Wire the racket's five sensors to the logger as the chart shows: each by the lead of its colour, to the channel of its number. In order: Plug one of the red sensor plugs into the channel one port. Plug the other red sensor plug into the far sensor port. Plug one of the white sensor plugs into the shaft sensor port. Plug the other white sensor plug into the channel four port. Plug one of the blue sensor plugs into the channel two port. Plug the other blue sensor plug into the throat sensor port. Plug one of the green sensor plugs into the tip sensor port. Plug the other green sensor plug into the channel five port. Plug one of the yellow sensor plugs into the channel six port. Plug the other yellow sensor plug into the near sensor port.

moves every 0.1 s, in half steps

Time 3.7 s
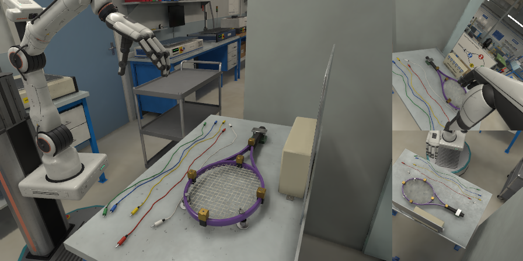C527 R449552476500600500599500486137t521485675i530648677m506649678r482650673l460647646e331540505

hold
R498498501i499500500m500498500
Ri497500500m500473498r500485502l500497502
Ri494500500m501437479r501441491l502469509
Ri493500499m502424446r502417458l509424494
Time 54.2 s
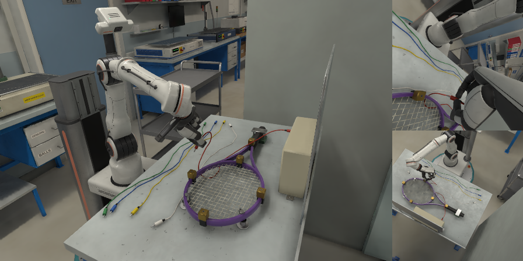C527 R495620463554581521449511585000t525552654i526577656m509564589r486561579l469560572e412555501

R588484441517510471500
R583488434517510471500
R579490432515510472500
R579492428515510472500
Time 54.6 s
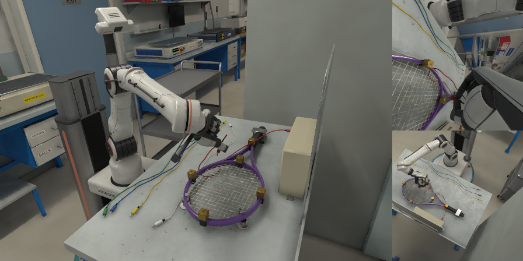C527 R516616448570565528457508590000t525552654i526577656m509564589r486561579l469560572e424560485

R575494426515510472500
R575498423515510472500
R573500422515510472500
R569502427513510474500
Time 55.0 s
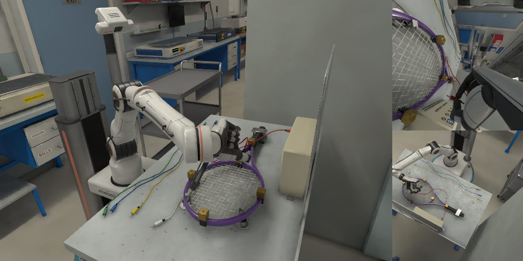C527 R533615432582548531463503593000t525552654i526577656m509564589r486561579l469560572e434571468

R562506432512510475500
R552516442511508478500
R541526454509508481500
R525532473507508485500
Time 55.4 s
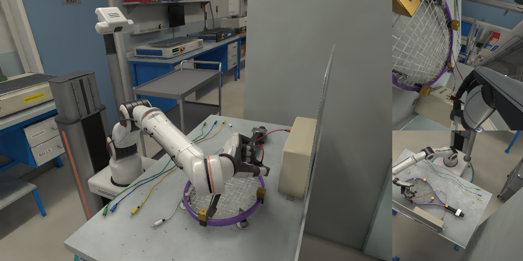C527 R545618420589534531467500594000t525552654i526577656m509564589r486561579l469560572e442585456

R510534486503506490500
R501526494501504494500
R500518500t502511495i502491495
Rt501507497i501494497
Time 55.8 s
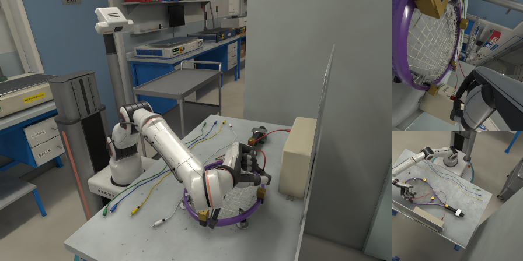C527 R546623419590531530469500595000t525552654i526577656m509564589r486561579l469560572e442586454

Rt501506498i501495498
hold
hold
hold
R498502501
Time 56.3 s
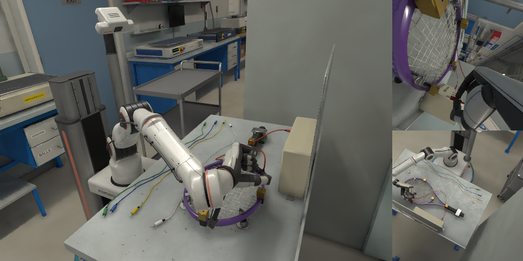C527 R546623419590531530469500595000t525552655i526578657m509564589r486561579l469560572e442586454

R498506501502500499500
R498514501
R498518501504500499500
R498520501
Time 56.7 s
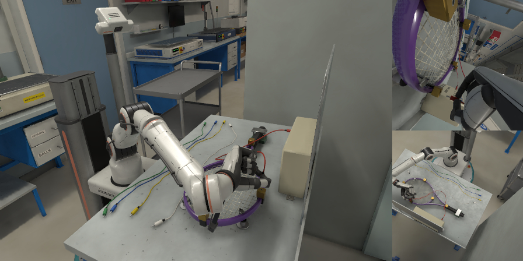C527 R546626419590530530469498595000t525552655i526578657m509564589r486561579l469560572e442587454

R498520501503498498500
R498518501
R498516501
R498512501
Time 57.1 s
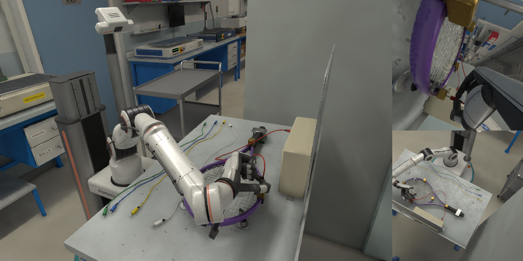C527 R545630419590529531468497595000t525552655i526578657m509564589r486561579l469560572e443589453

R498510501
R498510501t502507497i501494497
R500510500t502508496i501492496
Rt503509496i502491495
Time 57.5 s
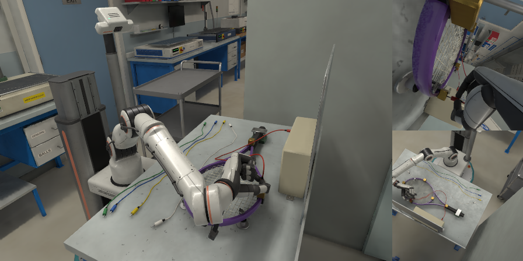C527 R545631419591529531468497595000t523552654i526578657m509564589r486561579l469560572e443589452

Rt504510496i502490495
Rt504511495
Ri502489494
hold
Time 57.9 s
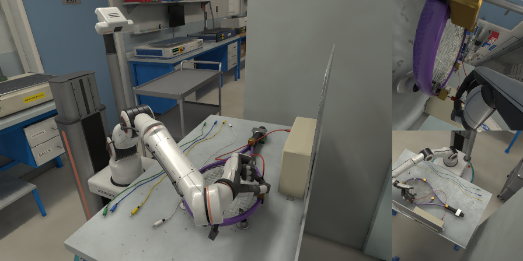C527 R545631419591529531468497595000t523553654i526578657m509564589r486561579l469560572e443589452

R500502503
R500494503
R501494504
R501494504500500500500
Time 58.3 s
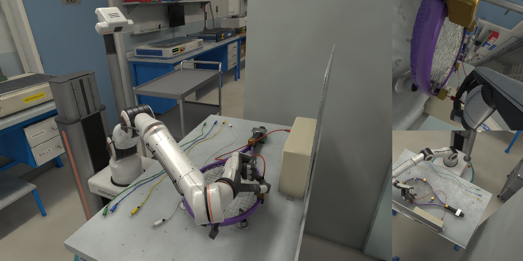C527 R546631419590529531468497595000t524552654i526577657m509564589r486561579l469560572e443589453

R501496504t502508496i501493496
R501498504t502505498i501496498
R501502504
R500504503i501495498
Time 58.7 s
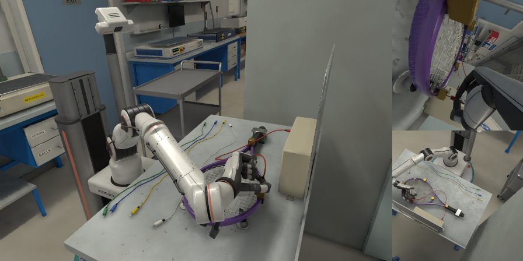C527 R546631420590529531468497595000t525552655i526578657m509564589r486561579l469560572e443588453

R500506503
R498510501t502507497i501494497
Ri501493496
Rt503509496i502491496
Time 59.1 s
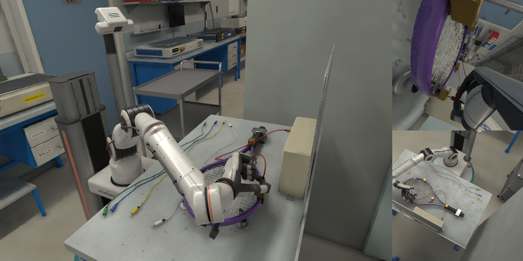C527 R546631420590529531468497595000t524552654i526578657m509564589r486561579l469560572e443588453

Rt503510495i502490495
Rt503511495
Ri502489494
R500498503
R498494501
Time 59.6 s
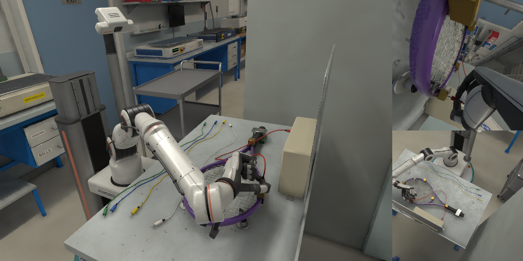C527 R546631420590529531468497595000t525552655i527577657m509564589r486561579l469560572e443588453

R497492500
R495494496t502510495i501491495
R494496495t502507497i501494497
R494500495t501505498i500495498
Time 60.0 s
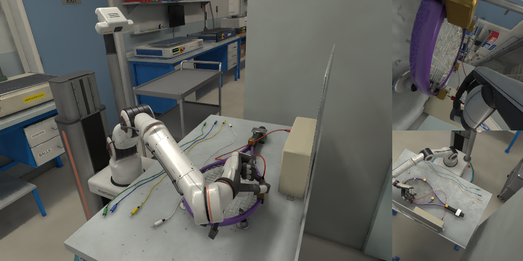C527 R545630419590529531468497595000t525552655i526577657m509564589r486561579l469560572e443588453

R495502496
R497506500t501506497
R498506501
R498506501
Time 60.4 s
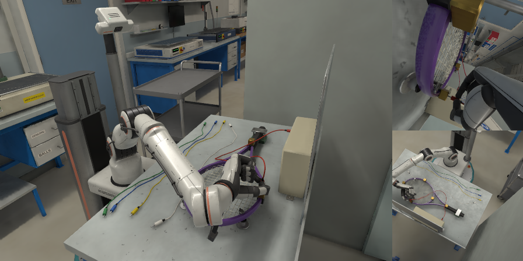C527 R545632418590529531468497595000t525552655i526578657m509564589r486561579l469560572e443589452

hold
hold
Rt502507497i501494497
R500500503t502508496i501493496
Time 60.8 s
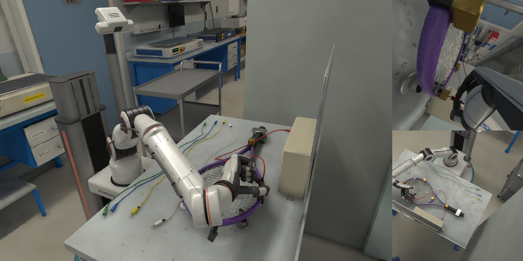C527 R545632418590529531468497595000t525552655i526578657m509564589r486561579l469560572e443589452

Rt502510495i502491495
R500502503t502511495i502490495
R498504501t502512494i502489494
hold
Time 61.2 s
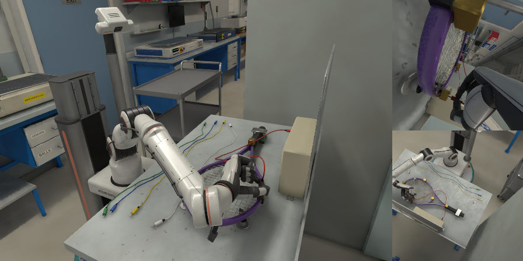C527 R545632418590529531468497595000t525552655i526577657m509564589r486561579l469560572e443589452

hold
hold
hold
R501506502t503517492i503485491
R502512503t503518491i503484490
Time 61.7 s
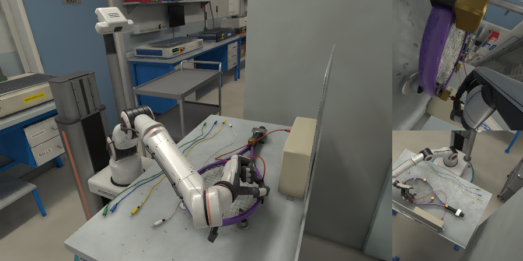C527 R545633418590529531468497595000t525552655i526578657m509564589r486561579l469560572e443589452

R502514503t504519491i504483490
R501514502i502482489
R502516499i500481488
R501514502
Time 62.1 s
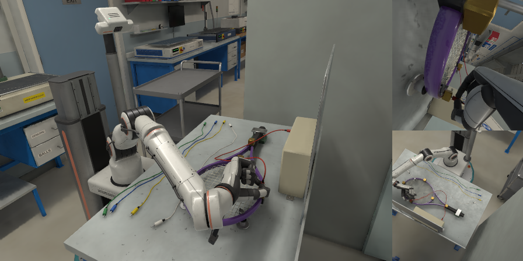C527 R545635418591529531468497595000t523554655i526578658m509564589r486561579l469560572e443590452

R500520503
R501522502
hold
R502516503t504517491
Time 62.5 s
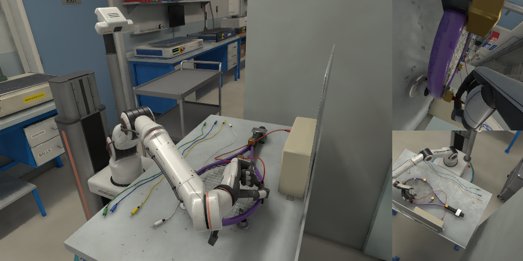C527 R545636418591529531468497595000t522554655i526578658m509564589r486561579l469560572e443590451

hold
hold
R501518502
R501522502
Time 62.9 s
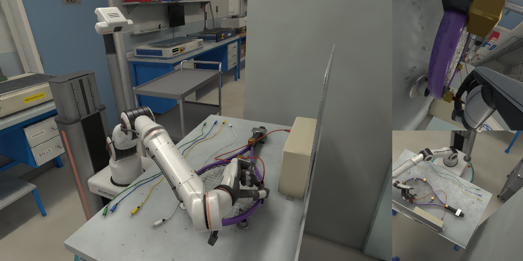C527 R545636418591529531468497595000t521554654i526578658m509564589r486561579l469560572e443590451

hold
R501522502
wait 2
R501508502t503509496i502490495
R502496503t501500500i500499500
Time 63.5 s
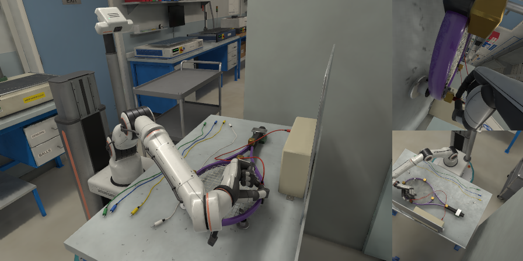C527 R545636418590529531468497595000t521554654i526578658m509564589r486561579l469560572e443590451

R504494502t500499500i500501500
Rt500498500i500502500
R502496503t500497500i500502500
Rt499497500i499503500
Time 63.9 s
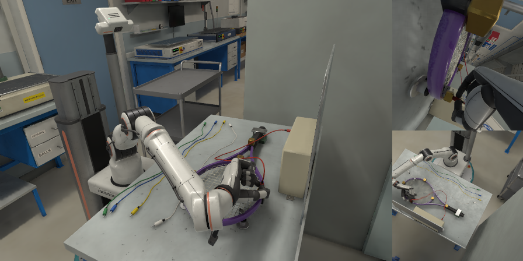C527 R545636418590530531468497595000t521552654i526580657m509564589r486561579l469560572e443590451

Rt501492500i498510499m500498506r500500504l501498504
R498496501t502495500i499509499m500497510r500498505l500498504
R489494498t503497500i500504499m500497511r500497510l501497508
R477490494m500500509l500499505
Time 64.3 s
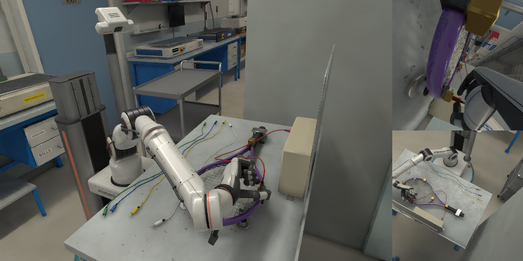C527 R545635418590529531468497595009t522545654i525589657m509561597r486559584l469558576e443590452

R458484488m500501506r500500505l500500504
R437480483500500503500m500500503r500500503l501500502
R420478487490496517500m500500502r500500503l501500502
R412476496481490533500l501500502
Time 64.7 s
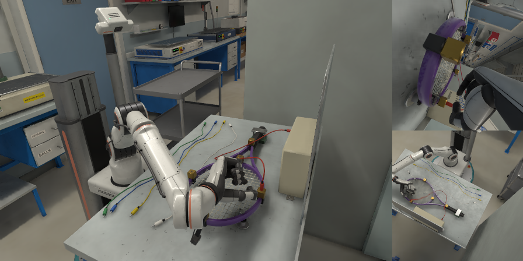C527 R534632415590531531469497595009t524545654i525589656m509561604r486558591l469556582e437584453

R413480508475488542500r500499502l500500502
R415488515472486547500l500499502
R419492520471486549500
R419496520471486552500l501499501
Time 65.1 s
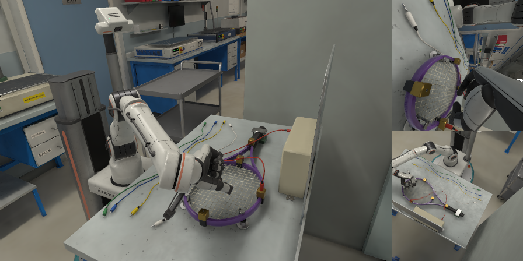C527 R512631417570566527460506591009t524545654i525589656m509561605r486557594l469556584e432575461

R418500519471486552500t501500500
R419504517472486551500
R420508515472486551500
R418510511472486551500
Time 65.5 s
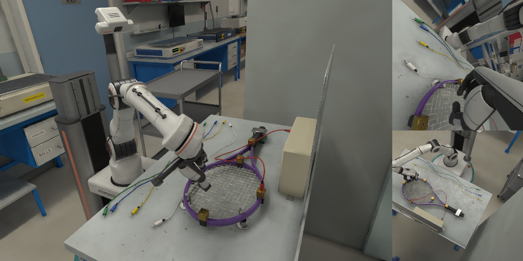C527 R492632419540591515449509585009t525545654i525589656m509561605r486557594l470555585e431569470

R419512506472488551500
R422514501472488551500
R433518488473488548500
R448522475475488544500
